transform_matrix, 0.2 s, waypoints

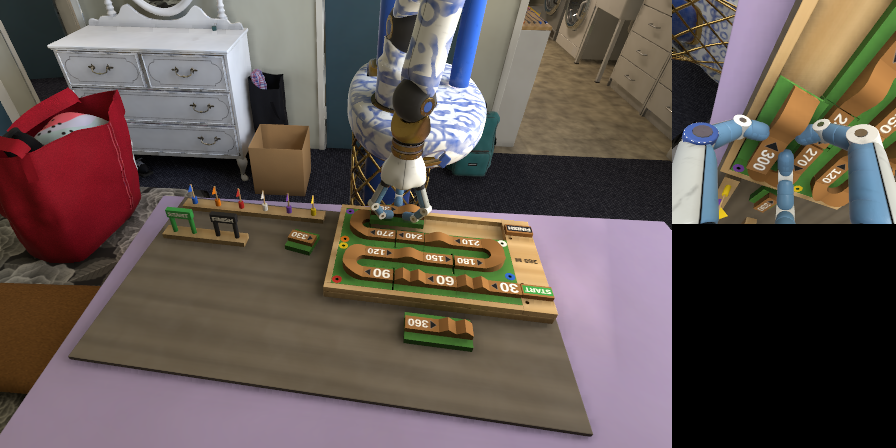R 347 -14 59, 2 -1 -100, 100 -8 2, 28, tips 0 -26 132, 17 12 131, -16 12 131. Base. Camera 1018 -97 594, -76 -5 -65, -7 100 0
matrix: 0.078 0.997 0.017 0.347 0.997 -0.078 -0.012 -0.014 -0.011 0.018 -1.000 0.059; gripper: 0.028; thumb: 0.000 -0.026 0.132; index: 0.017 0.012 0.131; middle: -0.016 0.012 0.131
base: 0.000 0.000 0.000

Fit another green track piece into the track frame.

matrix: 0.079 0.997 0.018 0.347 0.997 -0.079 -0.012 -0.014 -0.010 0.019 -1.000 0.053; gripper: 0.014; thumb: 0.000 -0.018 0.129; index: 0.018 0.006 0.130; middle: -0.016 0.005 0.128
